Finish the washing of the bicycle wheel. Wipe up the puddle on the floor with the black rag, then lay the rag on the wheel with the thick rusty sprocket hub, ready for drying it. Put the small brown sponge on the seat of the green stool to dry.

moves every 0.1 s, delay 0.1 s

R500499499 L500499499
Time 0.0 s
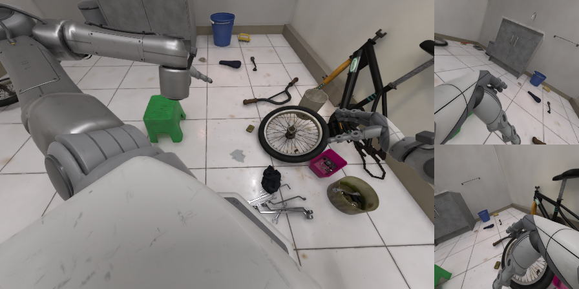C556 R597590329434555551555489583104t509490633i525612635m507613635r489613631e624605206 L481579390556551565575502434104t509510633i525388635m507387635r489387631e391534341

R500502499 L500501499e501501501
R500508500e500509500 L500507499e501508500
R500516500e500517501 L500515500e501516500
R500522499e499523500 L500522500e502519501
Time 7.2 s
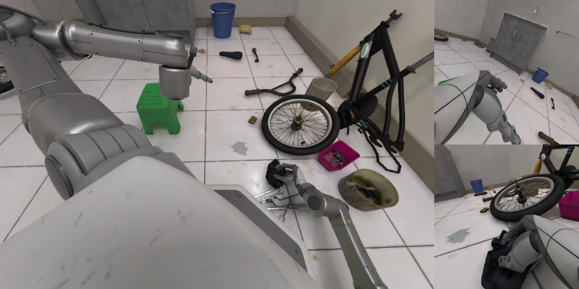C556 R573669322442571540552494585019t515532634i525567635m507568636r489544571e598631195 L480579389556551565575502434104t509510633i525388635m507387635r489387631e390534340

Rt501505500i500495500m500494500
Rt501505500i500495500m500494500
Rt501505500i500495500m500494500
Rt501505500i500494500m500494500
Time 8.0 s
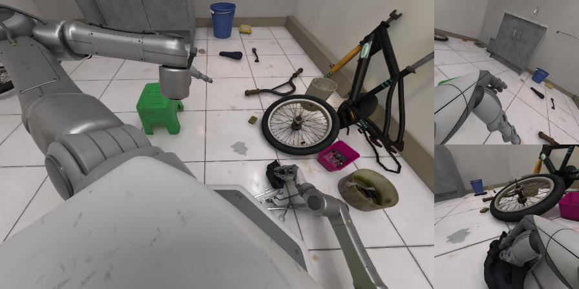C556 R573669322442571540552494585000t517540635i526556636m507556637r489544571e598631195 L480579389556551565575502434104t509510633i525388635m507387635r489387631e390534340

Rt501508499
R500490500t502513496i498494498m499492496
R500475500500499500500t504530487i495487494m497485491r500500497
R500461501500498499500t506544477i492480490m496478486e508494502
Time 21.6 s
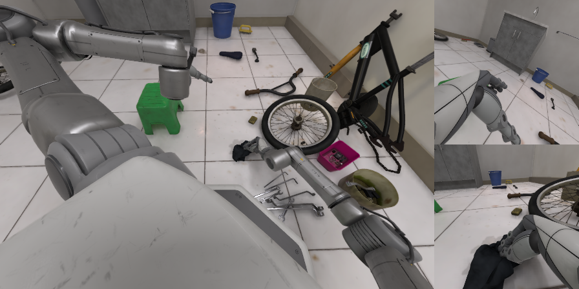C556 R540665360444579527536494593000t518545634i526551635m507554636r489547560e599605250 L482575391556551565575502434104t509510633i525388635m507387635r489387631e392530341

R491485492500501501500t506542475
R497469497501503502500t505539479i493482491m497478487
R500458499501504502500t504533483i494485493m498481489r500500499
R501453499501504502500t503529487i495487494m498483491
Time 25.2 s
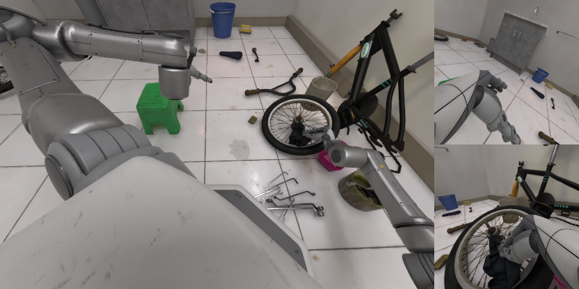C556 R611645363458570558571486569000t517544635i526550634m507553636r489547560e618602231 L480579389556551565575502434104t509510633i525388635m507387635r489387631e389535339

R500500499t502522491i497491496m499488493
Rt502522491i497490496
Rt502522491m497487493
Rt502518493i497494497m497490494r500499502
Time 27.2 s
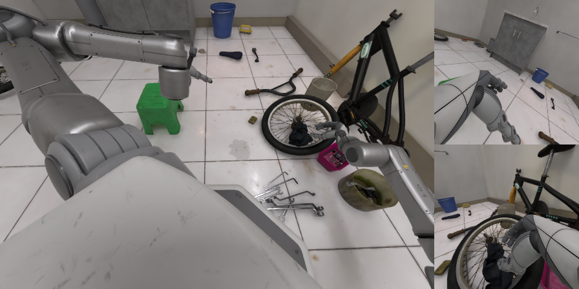C556 R614628355460571558572485568037t514524635i525577636m507577635r489543572e624599221 L480580389556551565575502434104t509510633i525388635m507387635r489387631e389535339

R497464467
R494468466
R493472468
R494476471
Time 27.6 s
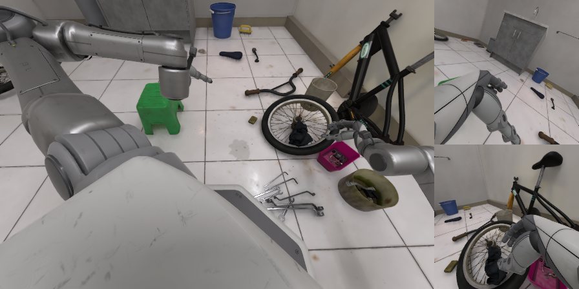C556 R613615342460571558572485568037t514524635i525577636m507577635r489543572e629596212 L480580389556551565575502434104t509510633i525388635m507387635r489387631e389535339

R495478475
R496486483
R498494493
hold
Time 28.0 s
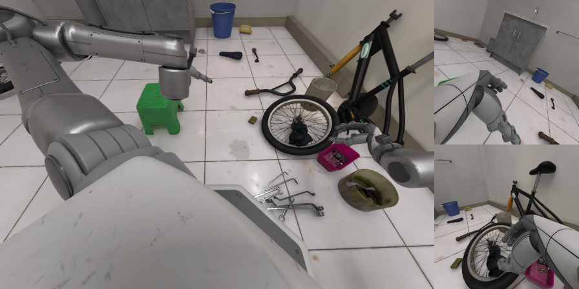C556 R611608333460571558572485568037t514524635i525577636m507577635r489543572e632593203 L480580389556551565575502434104t509510633i525388635m507387635r489387631e389535339

hold
hold
hold
R500499499 Lr499511501
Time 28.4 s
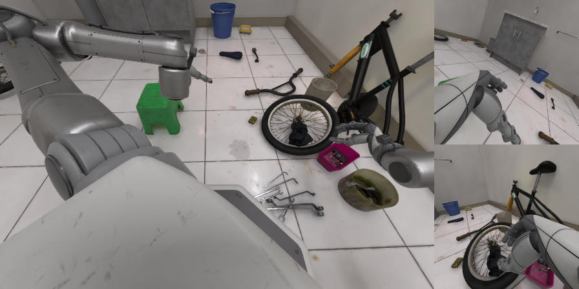C556 R611608333459571558572485568037t514524635i525577636m507577635r489543572e632592203 L480580389556551565575502434104t509510633i525388635m507387635r489387631e389535339

Lr499545493
Li501500500r500564468
Lr501555443
Lr502526449
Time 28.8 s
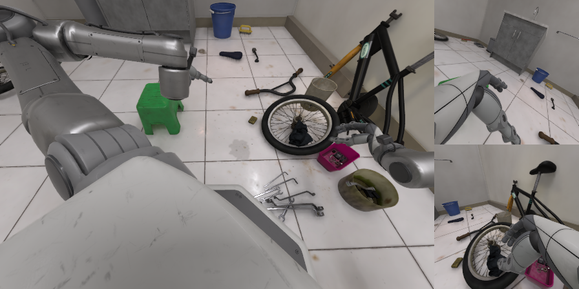C556 R611608333459571558572485568037t514524635i525577636m507577635r489543572e632592203 L480580389556551565575502434104t509510633i526388635m507387635r488452601e389535339

hold
hold
L500501500500500499500t500498501i500501500r500500497
L500512503496502496500t501494501i500504501m500504500
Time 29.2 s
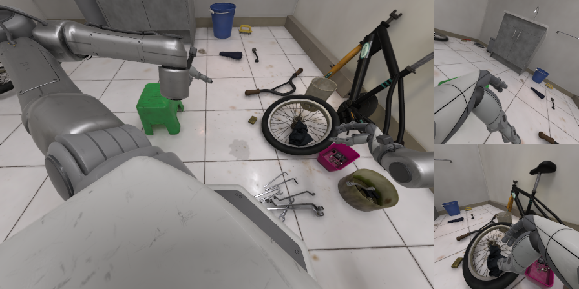C556 R611608333459571558572485568037t514524635i525577636m507577635r489543572e632592203 L480580389557551565575501434104t509510633i526388635m507387635r489457572e389535340

L501525506491504493500t501491501i500508501m500507500
L501534507488505491500t502490500i500510500m500510500e485521488
L502536507488505490500t501493500i500511500m500511500e489519490
L507536507488506489500i500509499m500511500e495516495
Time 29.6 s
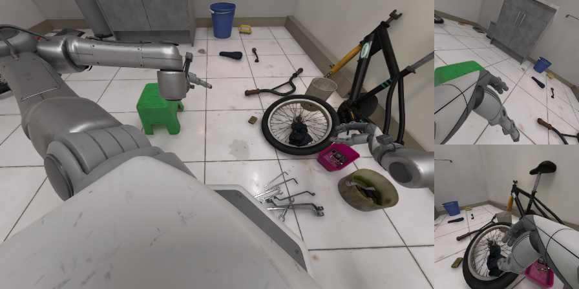C556 R611608333459571558572485568037t514524635i525577636m507577635r489543572e632592203 L481594392567552553569481430083t510498635i526400636m506398635r489457571e384543335

L514534507488506490500t500498499i500509500m500511500
L520532507491504495500t501494500i500510500m500511500e515508518
L525531507495502500500t501491500i500505500m500505500e521525524
L530530507499501504500t502490500i500504500m500504500e525550524
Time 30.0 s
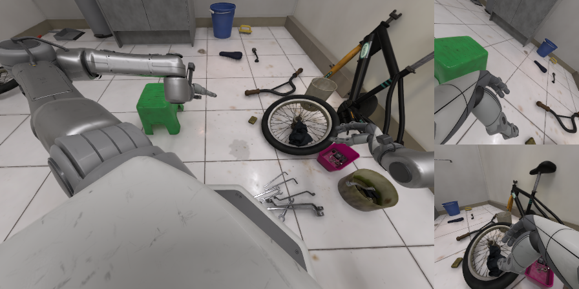C556 R611608333460571558572485568037t514524635i525577636m507577635r489543572e632592203 L490609395574552542563467430066t511493634i526411636m506410635r489457571e389551341

L535530507501500507500t500498500i500503500m500503500
L539528506502500508500i500501500m500501500
L541528505503500509500t500499500m500501500
L540525505503500509500t500496500i500502500m500502500
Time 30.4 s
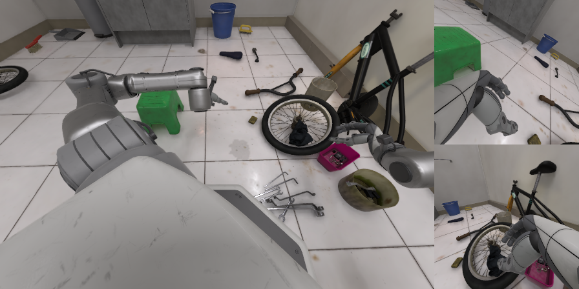C556 R611608333460571558572485568037t514524635i525577636m507577635r489543572e632592203 L506623398567560543566476429062t512490634i526412635m506412635r489457571e405578350

L538523504503499508500t501482498i499509499m500509498r500499498e548527520
L538524504502499507500t500499500i499500500m501500500r500499500e553493532
L538524505502500508500t500501500i500497500r500500501e560473538
L537525506503500509500e564477532
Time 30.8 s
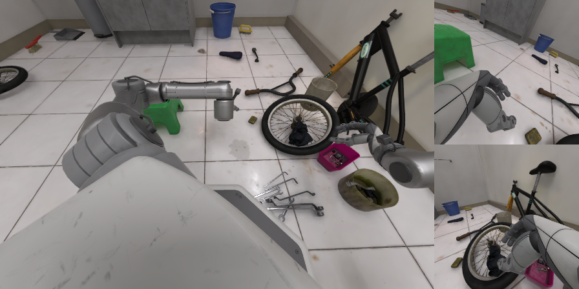C556 R611608333460571558572485568037t514524635i525577636m507577635r489543572e632592203 L523635400560566546569487429053t513484634i525414635m507414635r489456571e429579363

L539526506503499509500m500498500e566488523
L539525506502499509500t500501500e564497514
L537524505502500509500e558503507
L533522504502500508500e551506502
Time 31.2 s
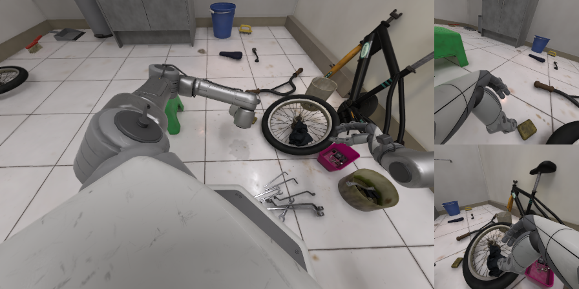C556 R611608333459571558572485568037t514524635i525577636m507577635r489543572e632592203 L538645403551570550571498429057t513485634i525412635m507413635r489457572e450577369

L529518503502500506500e543508498
L521513502501500505500e531506497
L510506501
hold
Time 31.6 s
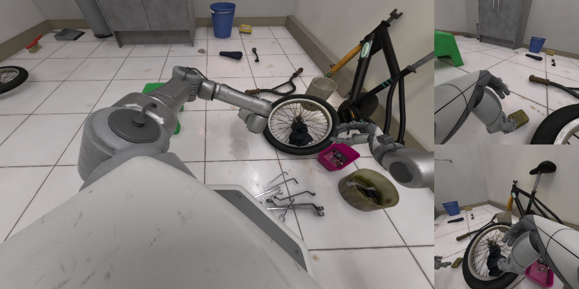C556 R611608333459571558572485568037t514524635i525577636m507577635r489543572e632592203 L549653405545573551570506429057t513486634i525412635m507413635r489457572e469579369

hold
hold
hold
hold
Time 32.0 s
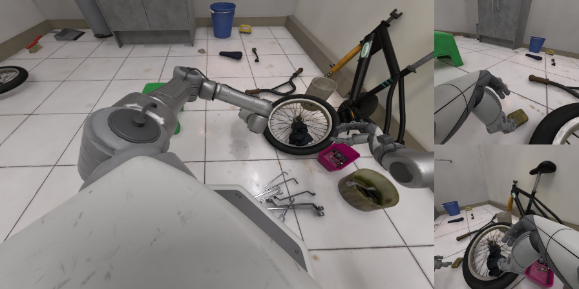C556 R611608333459571558572485568037t514524635i525577636m507577635r489543572e632592203 L549653405545573551570506429057t513486634i525412635m507413635r489457572e469579369

hold
hold
L505508506
L510518513e517507496
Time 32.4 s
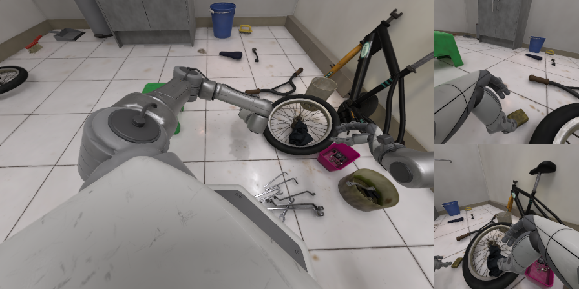C556 R611608333459571558572485568037t514524635i525577636m507577635r489543572e632592203 L550654406545573551571506429057t513486634i525412635m507413635r489457572e470580369

L513523515e522509494
L514522515e523509493
L512521513e521509493
L509518510e518509493
